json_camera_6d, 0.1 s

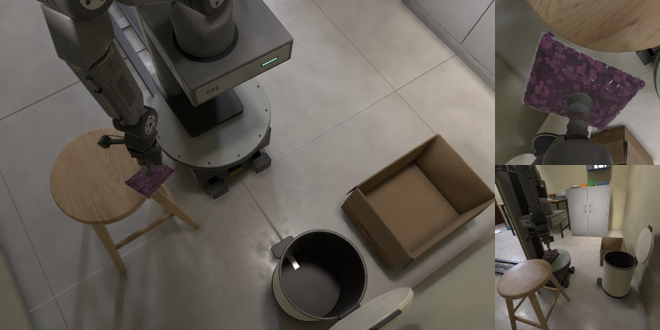R -252 24 997, -5 62 79, -9 -79 61, 0. Camera 1472, 0 -38 -92
{"arm": {"position": [-0.252, 0.024, 0.997], "rotation": [-0.994, 0.040, -0.100, -0.093, -0.787, 0.609], "gripper": 0.000}}

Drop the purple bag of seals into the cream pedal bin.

{"arm": {"position": [-0.211, 0.050, 0.983], "rotation": [-0.980, 0.135, -0.144, -0.197, -0.705, 0.682], "gripper": 0.000}}
